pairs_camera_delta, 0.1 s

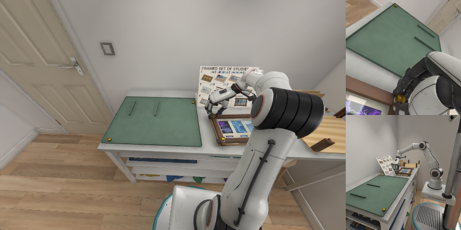R 275 -7 772, 0 72 69, -99 -10 11, 12, tips 21 47 176, 34 78 177, 9 81 177, -14 57 86, -30 57 78. Base. Camera 609, 0 -70 -71

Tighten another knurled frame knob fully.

position x=+0 y=-1 z=-1 rotation rx=+1.0 ry=+15.8 rz=+15.5 grip=-12 thumb thumb_x=+2 thumb_y=+18 thumb_z=-6 index index_x=-2 index_y=-9 index_z=-3 middle middle_x=-1 middle_y=-10 middle_z=-4 ring ring_x=+0 ring_y=+1 ring_z=-4 little little_x=+0 little_y=+1 little_z=-3 | base forward=+0 left=+0 turn_left=+0.0
